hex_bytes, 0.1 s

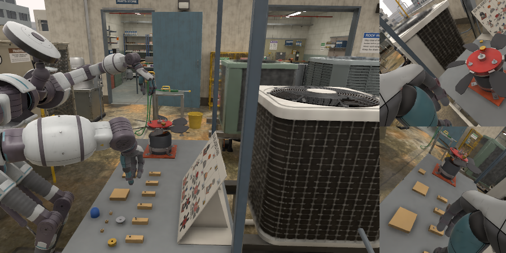R -212 488 849, 2 100 1, 18 -1 98, 32, tips 21 32 153, 34 84 154, 9 84 155. L -292 307 1686, 1 100 0, -93 0 36, 27, tips 21 -35 153, 34 -81 155, 9 -82 155. Base. Camera 637, 1 31 95, 100 -2 0

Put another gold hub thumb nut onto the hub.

8146AA87B80280C737BB2800800800800800800800800800800800800800800800C70800800800800800800800800800800800800
